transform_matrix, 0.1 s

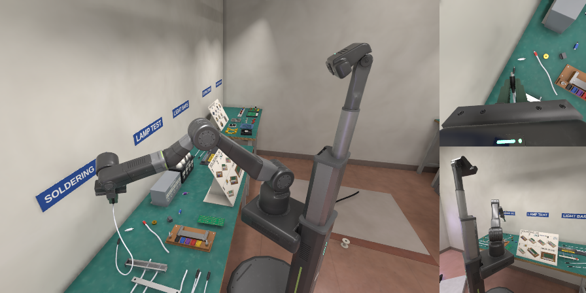R 510 587 1061, 35 -3 -94, -43 -89 -13, 10. Base. Camera -329 799 1666, 62 -65 -43, -73 -69 -1
matrix: 0.834 -0.429 0.347 0.510 -0.448 -0.894 -0.029 0.587 0.323 -0.131 -0.937 1.061; gripper: 0.010
base: 0.000 0.000 0.000

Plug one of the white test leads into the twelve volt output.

matrix: 0.882 -0.260 0.393 0.513 -0.303 -0.952 0.051 0.589 0.361 -0.164 -0.918 1.117; gripper: 0.000
